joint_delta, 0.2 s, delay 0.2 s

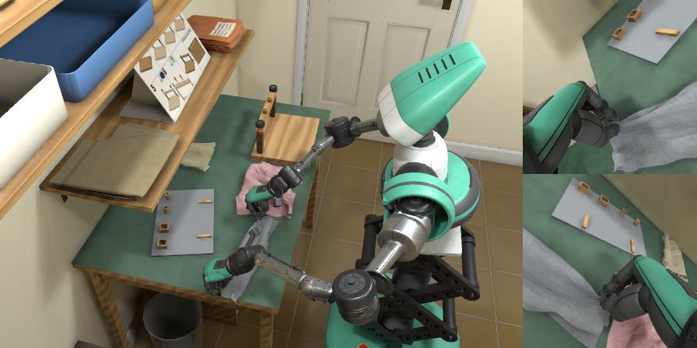R joints 65 18 -73 98 21 -86 72, 530 40 32, 2 1 -100, 100 0 2, 0, tips 16 34 124, 23 45 124, 5 45 124, -13 47 121, -27 49 109. L joints 91 71 -100 101 55 -42 47, 570 335 29, 2 0 -100, -100 2 -2, 0, tips 15 -34 124, 23 -47 124, 4 -48 126, -12 -47 122, -28 -49 110. Torso joints 198. Base. Camera 238 1164 1286, 17 -72 -67, -97 -24 0

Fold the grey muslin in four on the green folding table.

R497499498497496504501500t501510497i497498499m499505500r499507501l498506501 L497493500492498503502500t501489496i498502498m500499498r499494501l499494501 B500500500
